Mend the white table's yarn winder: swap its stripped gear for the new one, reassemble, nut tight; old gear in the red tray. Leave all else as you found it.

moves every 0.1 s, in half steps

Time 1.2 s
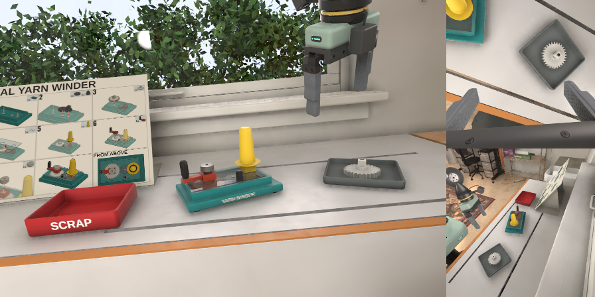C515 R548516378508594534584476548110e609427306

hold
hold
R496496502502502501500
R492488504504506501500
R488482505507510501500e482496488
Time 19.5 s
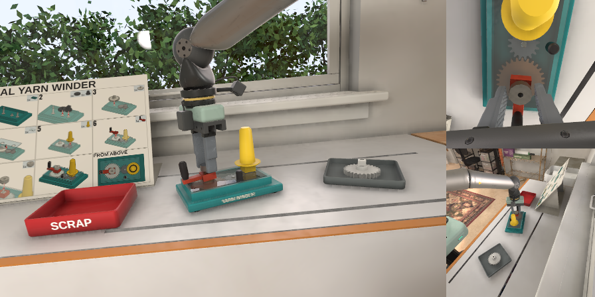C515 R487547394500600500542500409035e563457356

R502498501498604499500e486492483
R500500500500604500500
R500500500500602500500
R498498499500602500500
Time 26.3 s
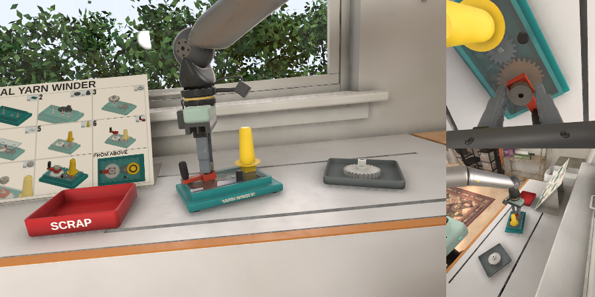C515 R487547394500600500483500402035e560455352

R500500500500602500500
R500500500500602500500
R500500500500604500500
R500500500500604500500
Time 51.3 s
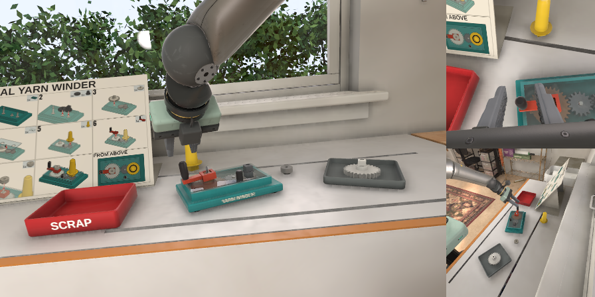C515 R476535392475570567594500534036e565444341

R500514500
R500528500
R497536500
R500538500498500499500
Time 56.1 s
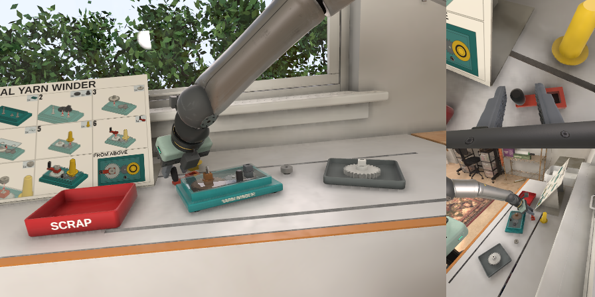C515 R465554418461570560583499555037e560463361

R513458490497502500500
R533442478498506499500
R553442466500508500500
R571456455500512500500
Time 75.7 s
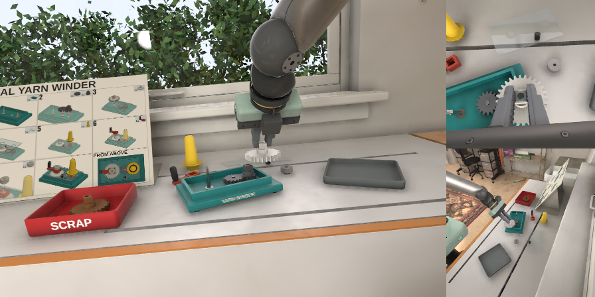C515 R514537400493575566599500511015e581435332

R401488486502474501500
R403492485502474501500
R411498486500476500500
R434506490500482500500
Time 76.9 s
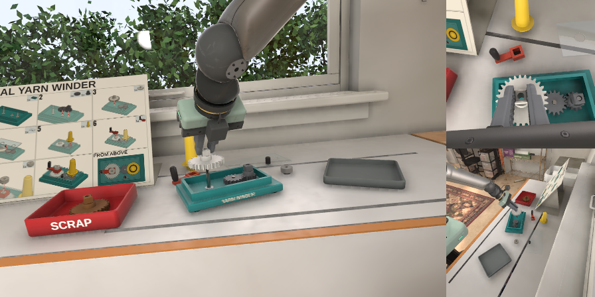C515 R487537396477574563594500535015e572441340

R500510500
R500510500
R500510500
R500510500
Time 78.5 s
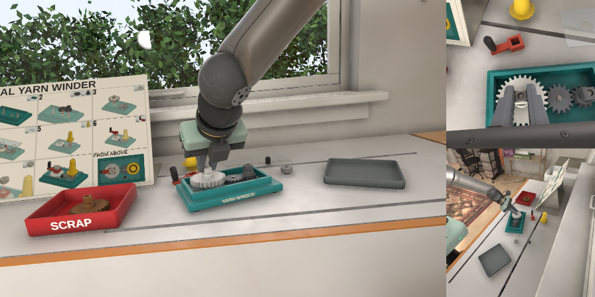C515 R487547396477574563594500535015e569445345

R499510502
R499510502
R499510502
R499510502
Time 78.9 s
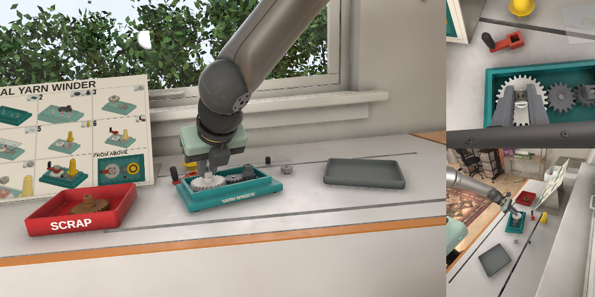C515 R487549396477574563594500535015e568446346

R499510502
R499508502
hold
hold
R500500500
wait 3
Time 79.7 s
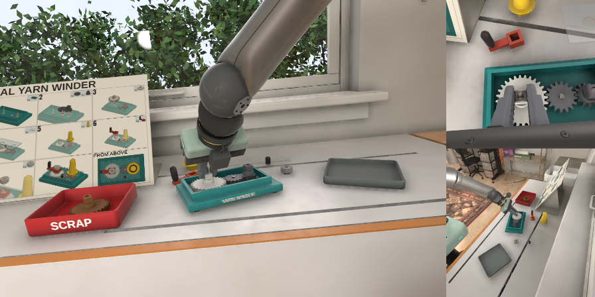C515 R487550396477574563594500535015e567447346

R500500500500500500527
hold
hold
hold
R500494500
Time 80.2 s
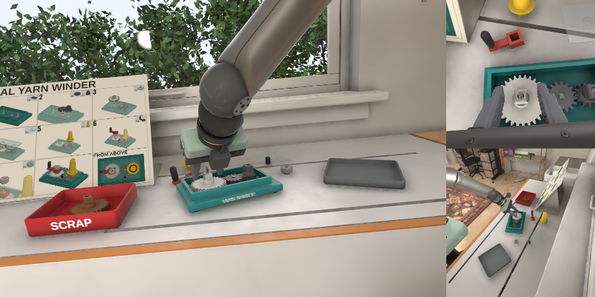C515 R487550396477574563594500535042e567447346

R500478503
R505456507
R514434517
R526428532502500501500
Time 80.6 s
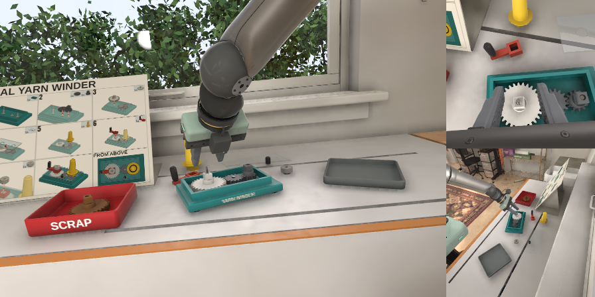C515 R488540398477574563594500535042e572442342

R542446550
R553470564502500501494
R560496572
R561516573503500500500
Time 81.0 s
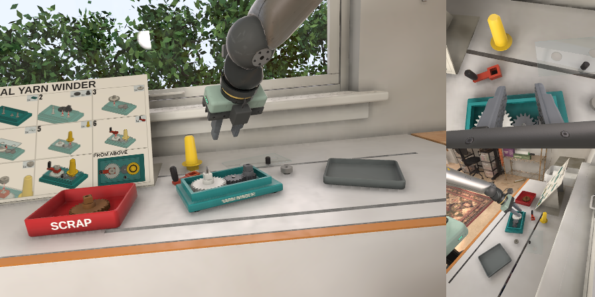C515 R499533411476573564594501535036e580439340

R561530573
R560534572502500501500e525518536
R558536571503500503500
R558538571
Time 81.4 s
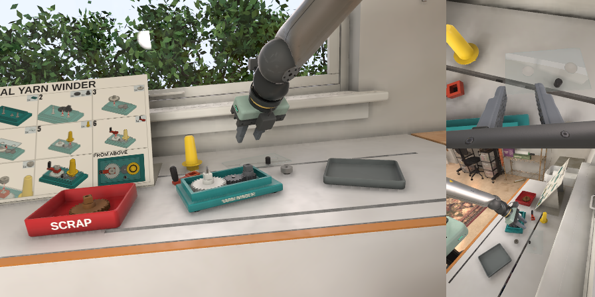C515 R511539425476572565594500535036e585443347

R555538566503498500500
R548536558
R534530541502500501500
R521520525
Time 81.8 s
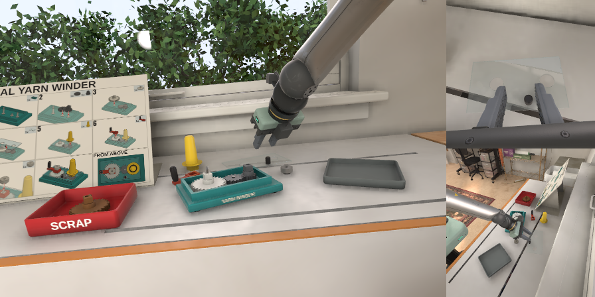C515 R523548440475571566593501536036e589448355

R510510510
hold
hold
R498518499
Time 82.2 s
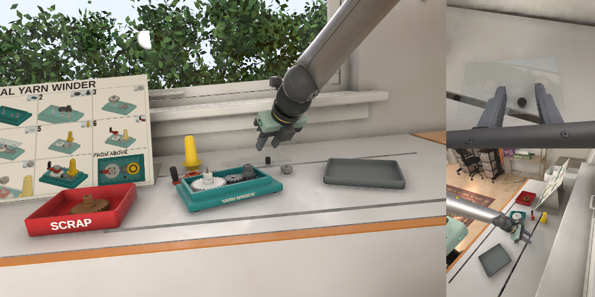C515 R524550441474571566593501536036e590449356

R498538499501500498500
R498542499
R500532497
R501518498
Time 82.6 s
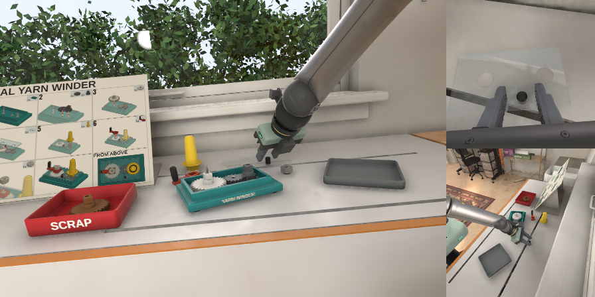C515 R524557441475571566593500536036e590454361

hold
hold
R499500502500500500464
hold
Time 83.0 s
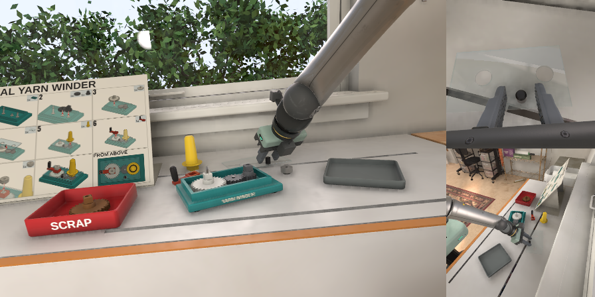C515 R524558441475570566594500535024e590454362

hold
hold
R500498500
R500488500
R498478499
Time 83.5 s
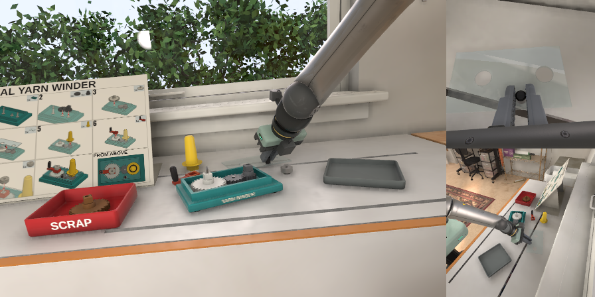C515 R524557441475571566593500536013e590453361

R500474497
R500476500
R502486501
hold
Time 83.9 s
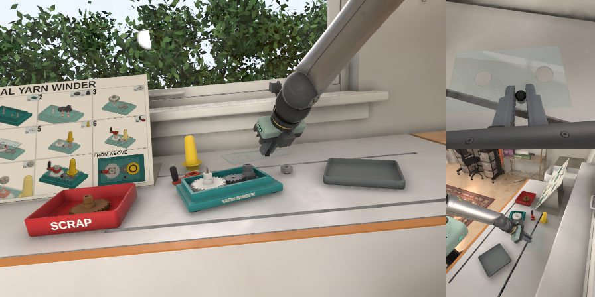C515 R524553441475571566593500535013e589450358

R500500500
hold
R498498499
R498484493
R494468485
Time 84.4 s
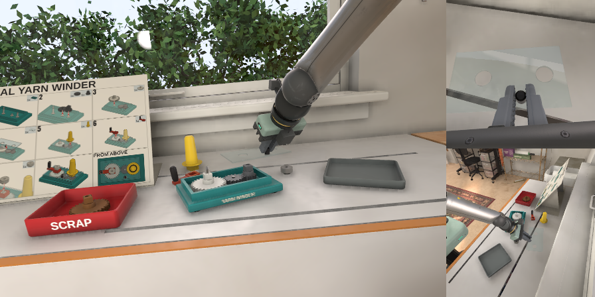C515 R523550440475571566594500535013e589449357

R484458463
R473456442e494466454
R467462427e494466454
R467472421
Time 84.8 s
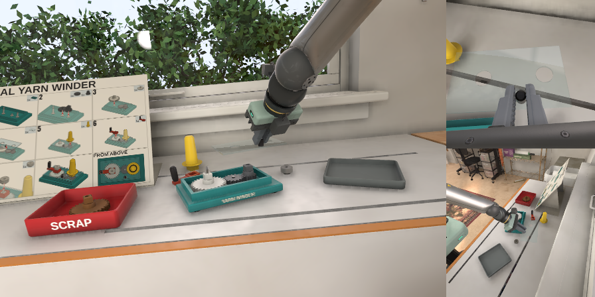C515 R517541426475570566594500535013e588442347

R463478416
R463482416
R463486416500498500500
R462488417
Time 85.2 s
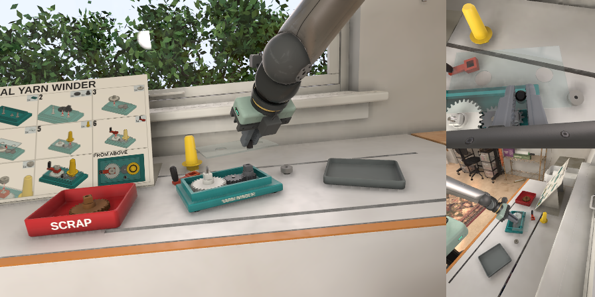C515 R509538407474570566593500536013e584437337

R464496421
R467502427
R476512447
R486518470
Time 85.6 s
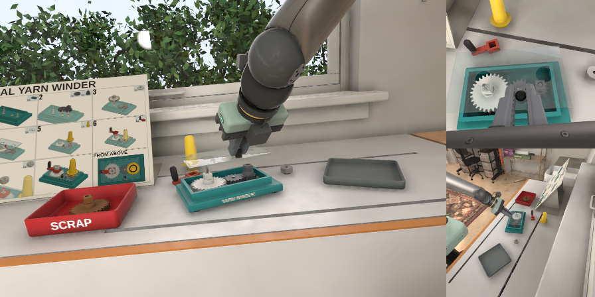C515 R503538394474570566593500536013e580435332

R495514488
hold
hold
hold
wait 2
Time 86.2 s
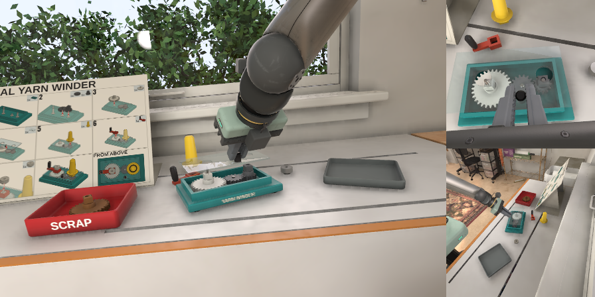C515 R503540392474570566593500536013e579436333

R502504501499498502500
R503508503
R503508503
R500508500
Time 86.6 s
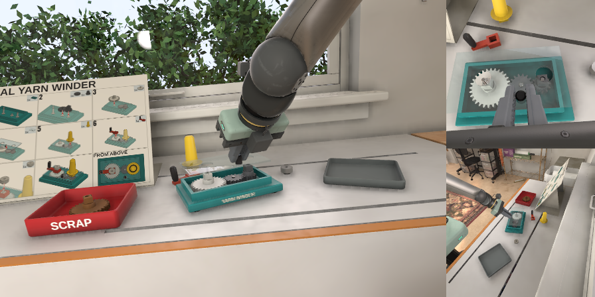C515 R503541393473571565593500537013e580436334

R500510500
R500510500
R500508500
R498508499
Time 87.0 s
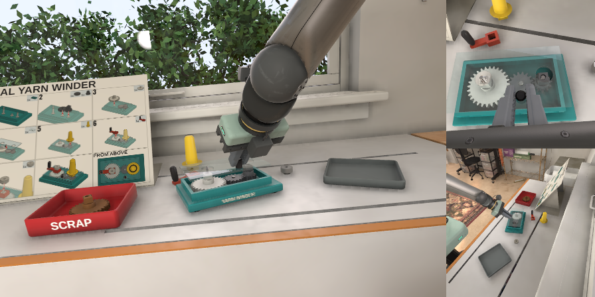C515 R503544393473571566593500537013e579437336

R500510500
R500510500
R500510500
R500510500
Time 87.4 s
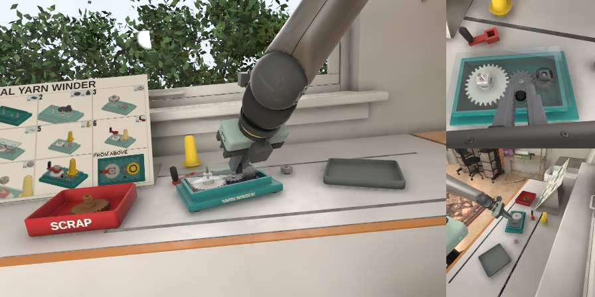C515 R503546393473571565593500537013e578438338

R500510500
R500508500
R501508498
R501510498
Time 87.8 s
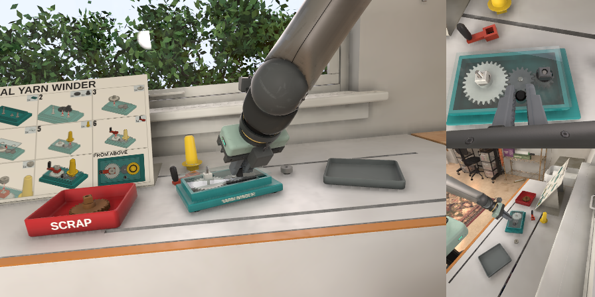C515 R503548393473571565593501537013e577439339

R500510500
R500508500
R500504500
hold
hold
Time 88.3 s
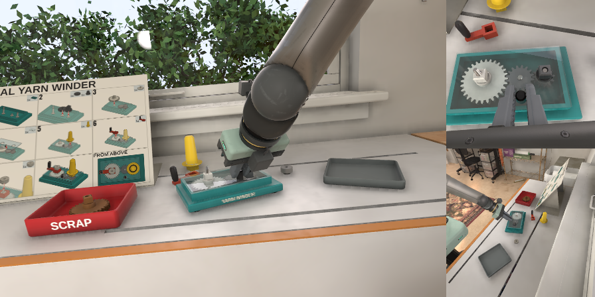C515 R503550393474570566593500537013e577440340

R500502500499500502523
hold
hold
hold
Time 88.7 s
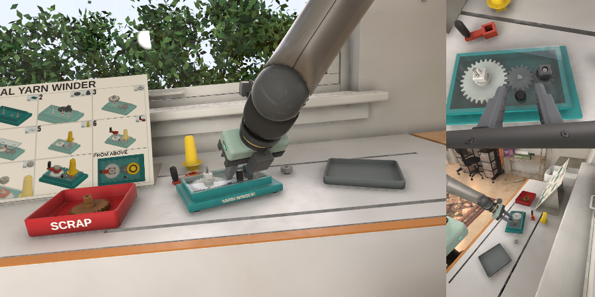C515 R503550393473571566593501537036e577440341

R497490503500498500500
R494472511
R483458530500498500500
R468454554498496499500e508502506
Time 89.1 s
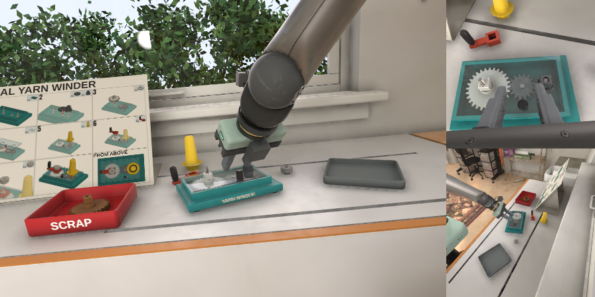C515 R501544396472571565592501539036e578439338

R456458573498494499516
R448466582500492500500
R446476585500492500500
R449482588500492500500
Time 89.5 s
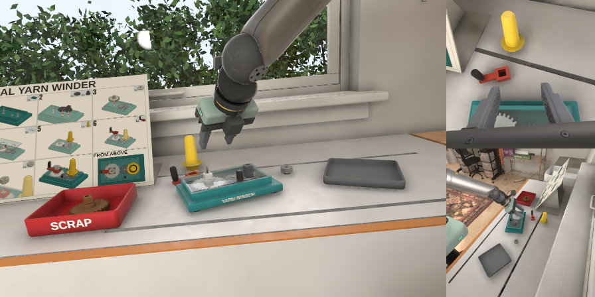C515 R490537414470572563590500543052e577444346

R447484586500490500500
R446486588500490500500
R447488586500492500500e485562563
R448490582500492500500
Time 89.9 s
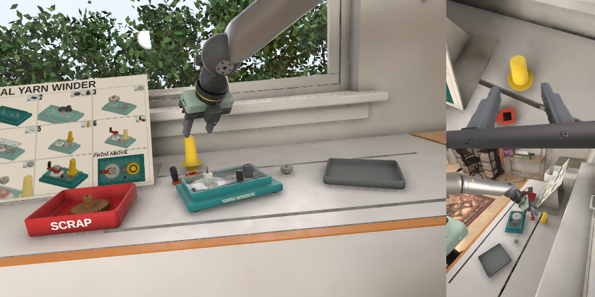C515 R479534433466572560587500549052e573456360

R457496571502494501500
R468502551502496501500
R482502529
R493502512500498500500
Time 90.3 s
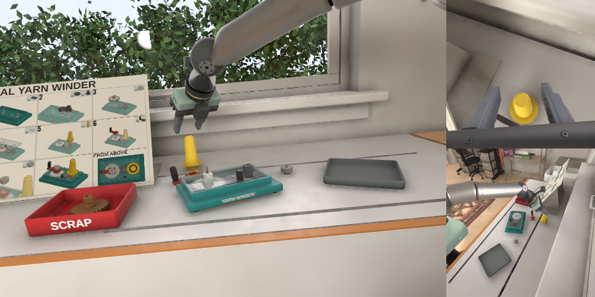C515 R472534444464572559585500552052e569466367

hold
R500500500
hold
hold
R500520500
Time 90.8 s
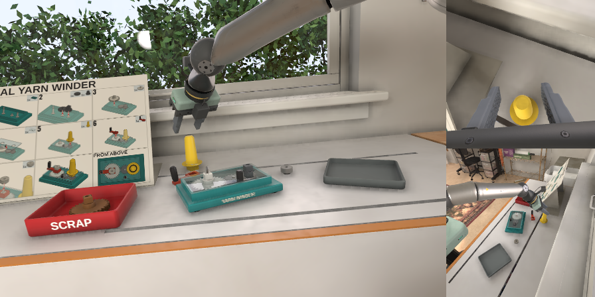C515 R471533445464572559585500553052e569467367

R498540499502500501500
R498556499
R498560499
R500552500
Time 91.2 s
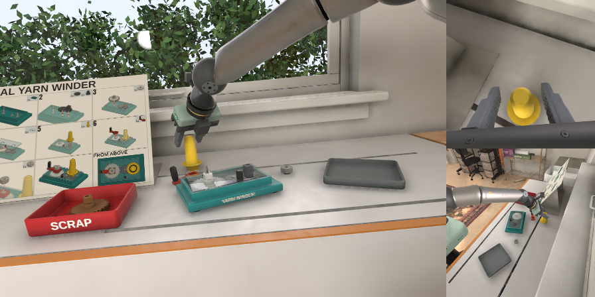C515 R471543445463572559585500553052e566470368

R500536500
R500516500
hold
hold
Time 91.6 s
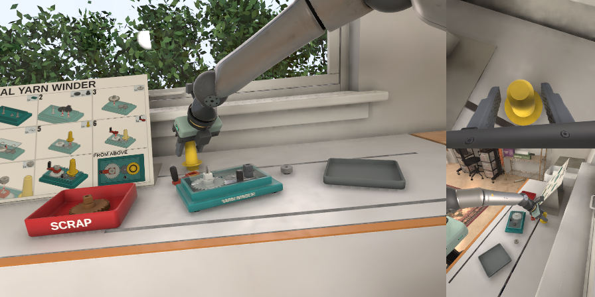C515 R471549445463572559585500553052e565471369

R500498500500502500460
R500498500500502500460
R500500500500500500466
hold
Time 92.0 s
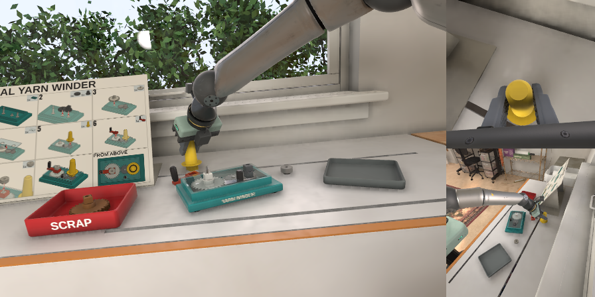C515 R471549445463572559585500552029e565471369

R500498500
R500488500
R500478500
R500474500
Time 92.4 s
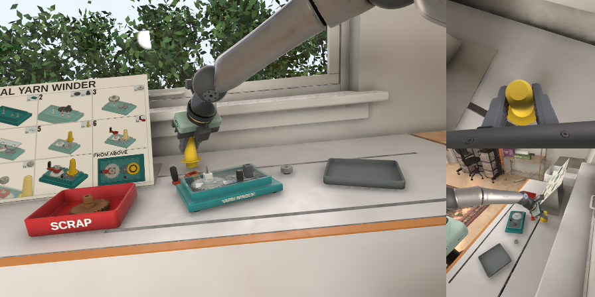C515 R471546445463572559585500552029e565470368

R500478500
R500488500
hold
R500500500
Re505504504
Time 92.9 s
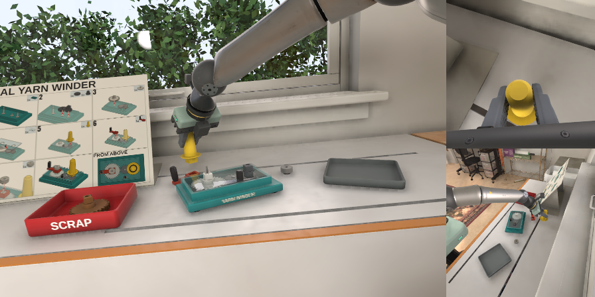C515 R471544445463572559585500552029e566469368

hold
hold
R513494485500502500500
R531488468500506500500
